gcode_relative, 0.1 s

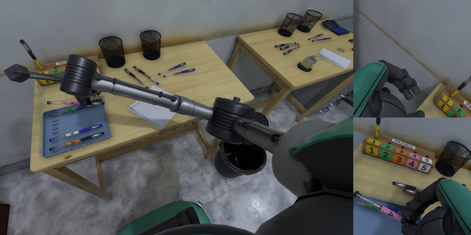R 547 73 826, 6 27 -96, 98 -20 1, 6, tips 15 35 125, 24 55 126, 7 56 125, -10 41 62, -21 40 56. L 593 266 918, 63 -48 -61, -55 -83 9, 24, tips 15 -27 125, 24 -66 125, 6 -66 125, -10 -41 66, -21 -39 59. Base. Head -24 46. Camera 151 -32 1228, 49 -28 -83, -40 -91 8

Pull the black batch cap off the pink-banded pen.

T1 G91 G1 X-0.7 Y-12.6 Z4.4 A4.2 B-0.5 C-2.9 S0.0
T2 G91 G1 X-6.7 Y-21.5 Z-4.3 A-2.5 B0.4 C-1.4 S23.8
